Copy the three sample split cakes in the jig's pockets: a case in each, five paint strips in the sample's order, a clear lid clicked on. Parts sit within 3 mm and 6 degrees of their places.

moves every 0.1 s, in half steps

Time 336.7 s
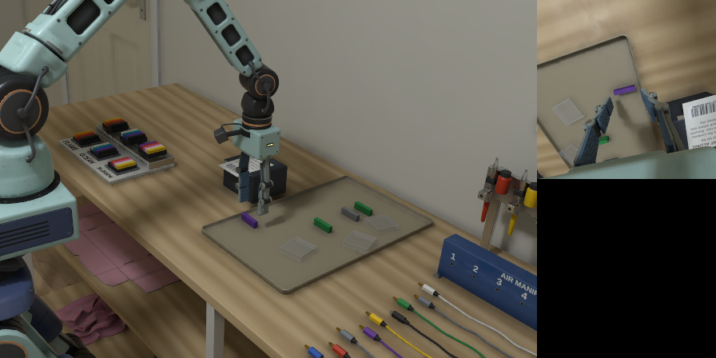C527 R503680573500600500438500579060e452543548

R502528498
R502522500
R500516500
R500510500
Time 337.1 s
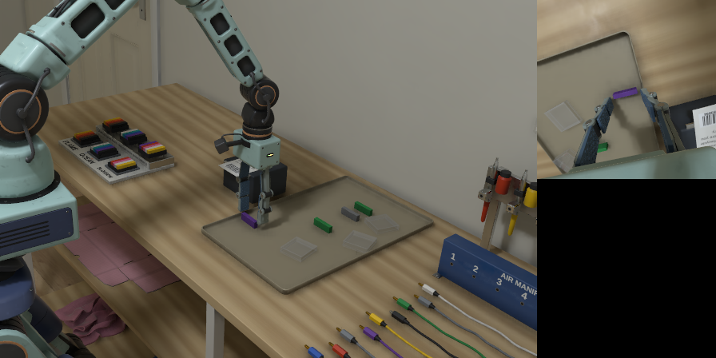C527 R503685573500600500438500579060e454546549

R500504500
R500502500
R500502500500500500486
hold
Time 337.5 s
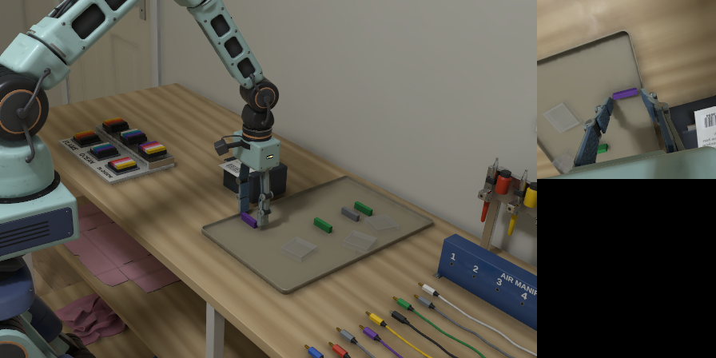C527 R503686573500600500438500579059e454547549

hold
hold
hold
R500500500500500500495
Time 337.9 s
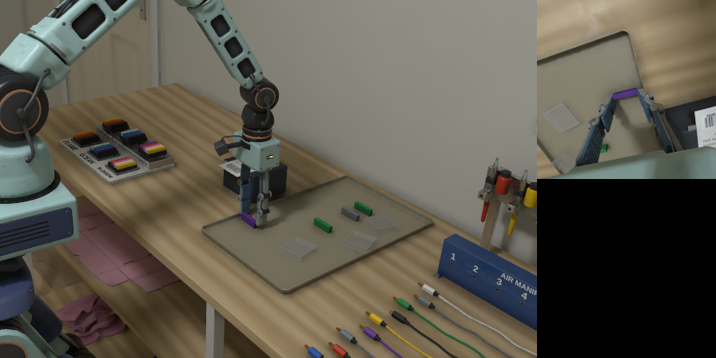C527 R504686573500600500438500579049e454547549

hold
hold
R500492500
R500480500
R498464500500496500500
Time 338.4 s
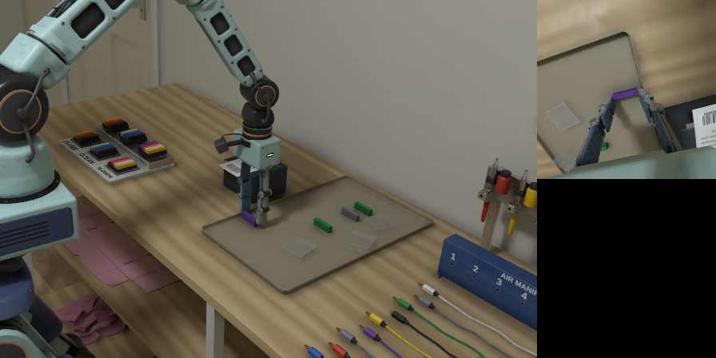C527 R504684573500600500438500579049e454546549

R492450504500490500500
R476438516500482500500
R460434528498474500500
R440448542498468500500
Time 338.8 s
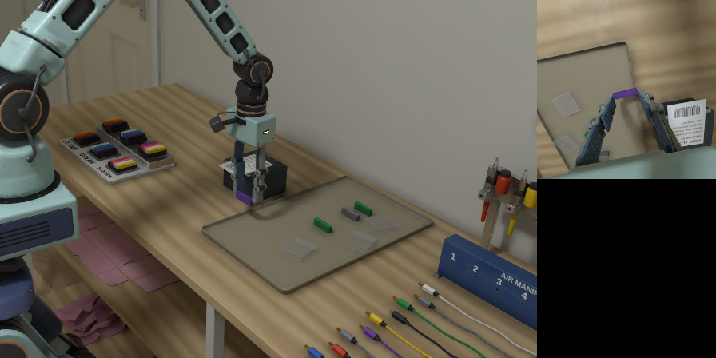C527 R499671576501600500429500570049e446537546

R426468550500464502500
R422488552500464502500
R426496550500466500500
R428500550500466500500
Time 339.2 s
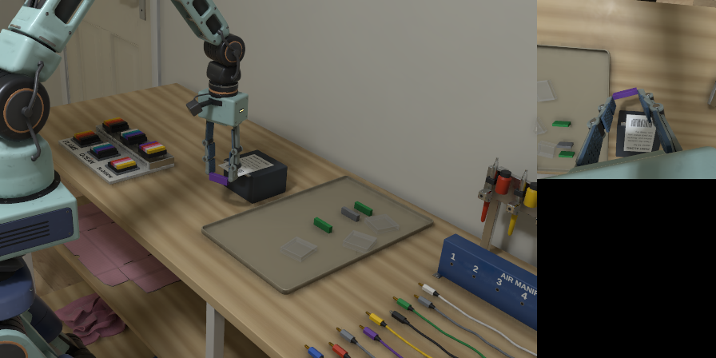C527 R482667587500600500412500548049e438533547

R428500550500466502500
R430500548500464502500e468500518
R432500546500464500500e468500518
R432500546500466500500
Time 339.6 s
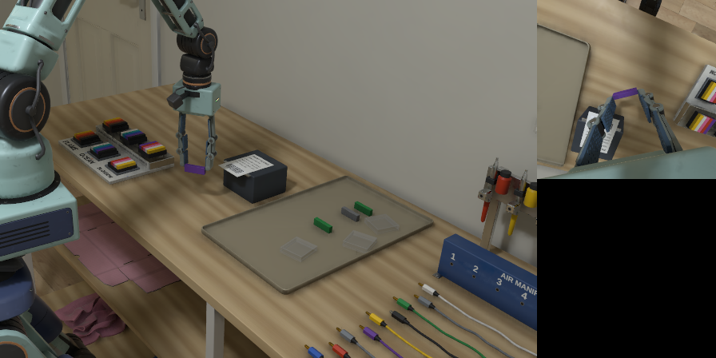C527 R469667597500600500403500526049e431532551

R432500546500466500500
R432500546500464502500
R432500546500464502500
R432500546502466500500
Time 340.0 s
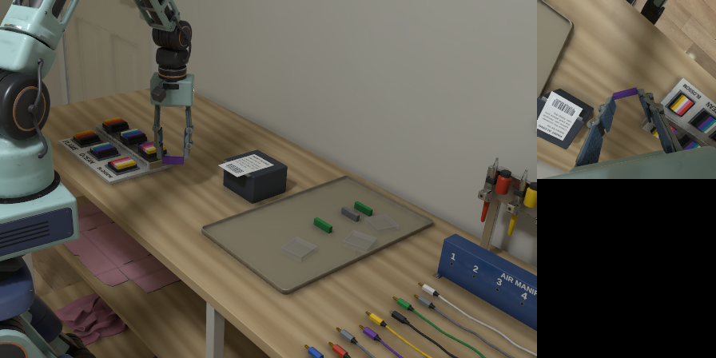C527 R452667608500600499400500496049e426533555

R430500548502466500500
R430500550500464500500
R430500550500464500500
R426500550502466500500
